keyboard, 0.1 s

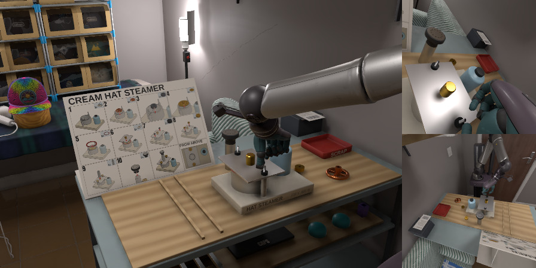R 154 453 838, 2 100 4, 47 -4 88, 12, tips 17 27 106, 18 65 107, 6 44 73, -10 40 65, -21 39 58. Base. Camera 586, -1 40 92, 100 2 0

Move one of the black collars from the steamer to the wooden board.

> z3
